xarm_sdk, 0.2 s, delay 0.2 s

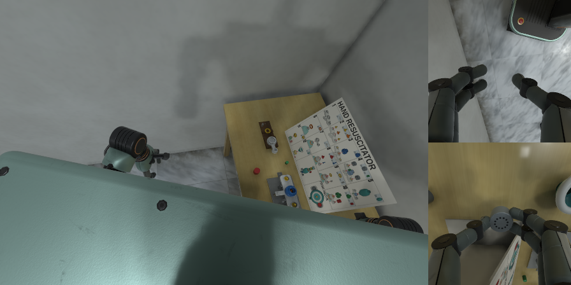R 219 -478 805, 6 3 -100, -41 91 0, 23, tips 0 -20 145, 12 21 147, -12 20 146. L 271 276 918, 0 0 -100, -99 -17 0, 34, tips 0 26 145, 12 -25 147, -12 -25 146. Base. Camera 110 10 1605, 41 8 -91, 20 -98 0
right.set_servo_cartesian([219.3, -478.3, 805.3, 179.9, 4.0, -155.6])
right.set_gripper_position(153)
right.move_thumb(0.0, -19.7, 144.9)
right.move_index(11.5, 20.7, 146.6)
right.move_middle(-11.5, 19.6, 146.4)
left.set_servo_cartesian([271.3, 275.6, 918.1, -179.8, 0.1, -80.1])
left.set_gripper_position(232)
left.move_thumb(0.0, 26.2, 145.2)
left.move_index(11.5, -25.3, 147.0)
left.move_middle(-11.5, -25.3, 146.5)
base.move(0.0, 0.0, 0.0)

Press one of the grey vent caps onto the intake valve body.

right.set_servo_cartesian([210.1, -383.2, 824.0, 179.0, 4.2, -150.8])
right.set_gripper_position(53)
right.move_thumb(0.0, -3.6, 138.9)
right.move_index(11.5, 6.6, 141.5)
right.move_middle(-11.5, 7.3, 142.2)
left.set_servo_cartesian([271.2, 275.7, 918.2, -179.8, 0.1, -80.1])
left.set_gripper_position(230)
left.move_thumb(0.0, 26.4, 145.9)
left.move_index(11.5, -25.4, 146.9)
left.move_middle(-11.5, -25.4, 146.4)
